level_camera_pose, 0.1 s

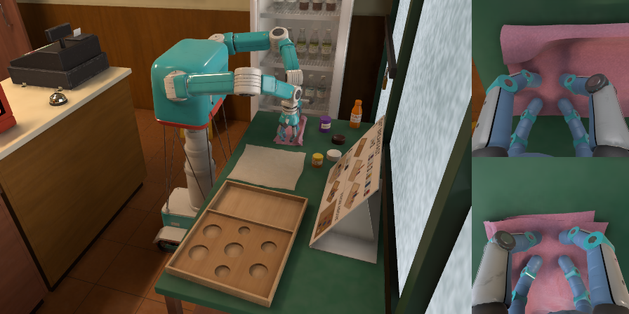R 207 828 1395, 0 100 0, -45 0 89, 32, tips 0 -22 123, 23 0 123, 0 23 124, -23 0 123. L 244 828 1564, 0 100 1, 47 1 -88, 32, tips 0 22 123, 22 0 123, 0 -23 123, -22 0 123. Base. Camera 841, -2 55 83, 100 3 0
R552707599500600500455500589032t500500500i500500500m500500500r500500500 L561707641500600501547501412032t500500500i500500500m500500500r500500500 B500500500

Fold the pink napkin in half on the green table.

R554707597500600500455500589032r499500500 L562707640499600500547501412033t500501500i501500500m500499500
